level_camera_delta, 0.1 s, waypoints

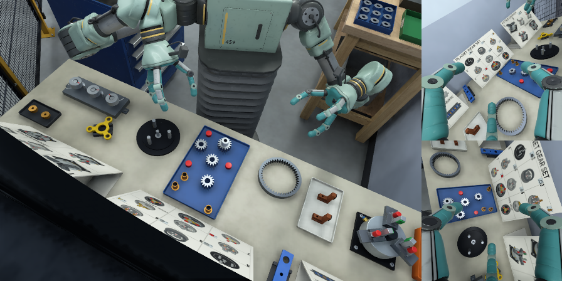R -69 571 483, 27 79 -56, -91 1 -42, 110, tips 0 -65 147, 54 31 147, -54 31 147. L 330 607 466, -84 24 -49, -51 -3 86, 110, tips 0 65 147, 54 -31 147, -54 -31 147. Base. Camera 896, 6 85 52, 100 -7 0

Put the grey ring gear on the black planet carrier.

R530520460502502501483t500507500i490494500m510494500 L510530460518486492484t500493500i490505500m510505500 B499500500
